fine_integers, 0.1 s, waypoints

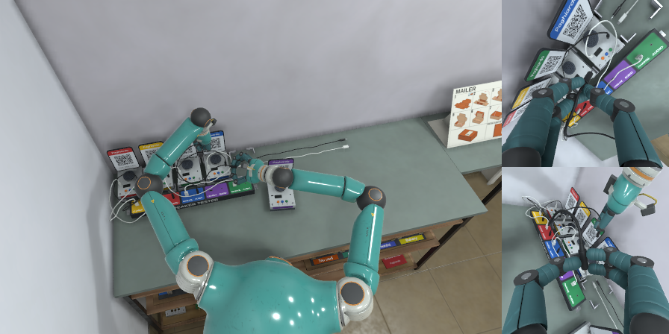R 499 210 311, 37 83 -41, 85 -13 52, 6, tips 0 -14 129, 12 9 131, -12 10 130. L 608 367 265, 20 16 -97, -48 -84 -24, 0, tips 0 3 144, 12 -9 147, -12 -1 145. Base. Camera -276 -7 1388, 58 11 -80, 17 -99 -1
49927,20955,31121,-15480,-18509,-15089,609,0,-1365,12917,1152,884,13058,-1151,1024,13027,60832,36674,26483,-28176,7625,-2256,0,0,346,14438,1151,-945,14679,-1152,-63,14534,0,0,0

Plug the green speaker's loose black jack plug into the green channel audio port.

49863,20926,26680,-15957,-20830,-14845,0,0,-966,12657,1151,547,12882,-1152,624,12827,62424,39893,17213,-26635,8012,1291,14,0,-1476,13383,1152,756,13898,-1152,1219,13847,44,-60,-9
